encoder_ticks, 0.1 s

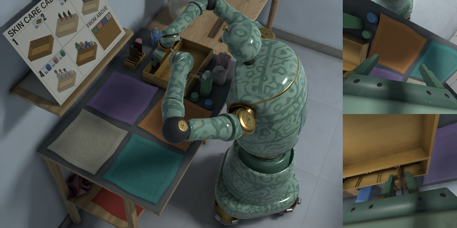R joints 126 29 -100 104 -130 100 -124, 609 -114 75, 37 -6 -93, 18 98 0, 30. L joints 147 45 -93 126 162 -114 119, 406 162 187, 0 0 -100, 0 100 0, 110. Torso joints 125. Base. Camera 120 1198 1481, 18 -58 -79, -95 -31 1
3478,2379,915,3235,566,3180,634,30,3724,2561,990,3484,3895,747,3406,110,125,0,0,2048

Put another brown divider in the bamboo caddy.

3509,2376,924,3222,591,3199,609,30,3724,2561,990,3484,3895,747,3406,110,125,0,0,2048
